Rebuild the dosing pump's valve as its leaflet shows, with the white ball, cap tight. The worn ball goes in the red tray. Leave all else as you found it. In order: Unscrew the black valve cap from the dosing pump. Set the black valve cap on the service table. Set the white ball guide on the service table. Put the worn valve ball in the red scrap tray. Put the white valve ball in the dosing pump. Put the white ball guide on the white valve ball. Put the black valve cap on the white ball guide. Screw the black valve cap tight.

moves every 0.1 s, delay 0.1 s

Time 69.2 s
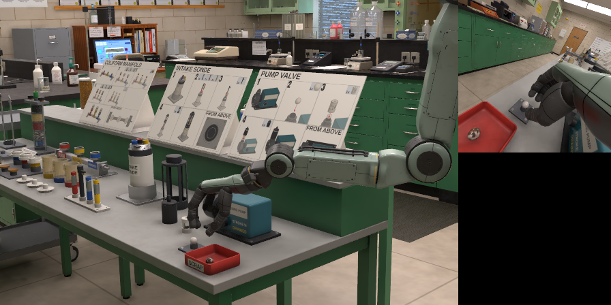C512 R481624630462592492422472555026t519533649i531578650m508578650r487548580e614578607

hold
R494506500t501502500i500499500m500499500
R490512501
R490513500
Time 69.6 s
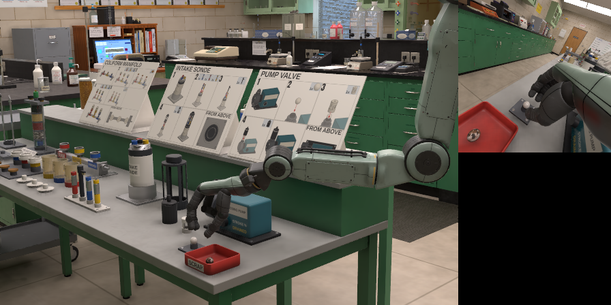C512 R479627630462592492422472555024t519534649i531578650m508578650r487548580e612578607

R492511500
R495510499
R496509499
R498506500
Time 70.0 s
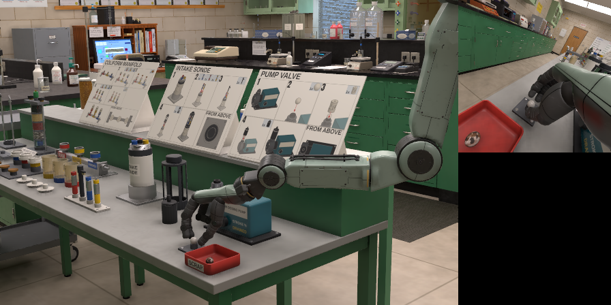C512 R477631630462592492422472556024t520535649i531577650m508577650r487548580e609578607

hold
R500500500
Rt500501500i500498500m500498500
Rt500504500i500495500m500495500
Rt500504500i500495500m500495500
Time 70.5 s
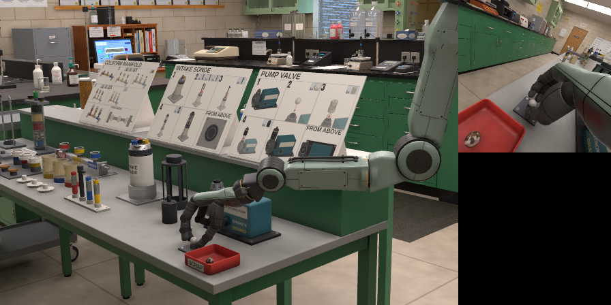C512 R476632630462592492422472555022t520536649i531577650m508577650r487548580e608578608

Rt500504500i500495500m500494500
Rt500504500i500495500m500494500
Rt500504500i500495500m500494500
Rt500499500m500499500
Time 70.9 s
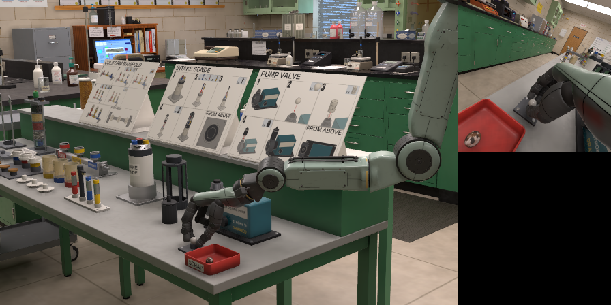C512 R476632630462592492422472556012t520539649i531571650m508570651r487548580e608578608

Rt500504499i499498499m500498498r500500499
Rt500508497i499497498m500496497r500500497
Rt501510497r500500496
Rt500508498m500497499
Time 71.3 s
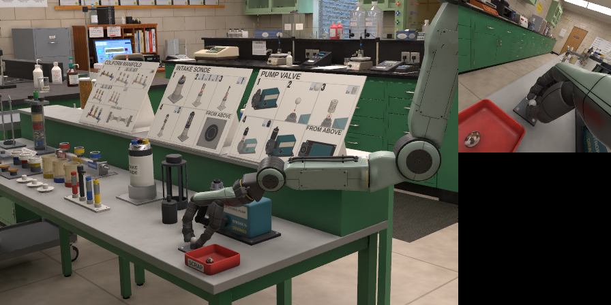C512 R476632630462592492422472556011t520540649i531570650m508569650r487548578e608578608

Rr500500496
hold
Rr500500497
Rm500496498r500501497
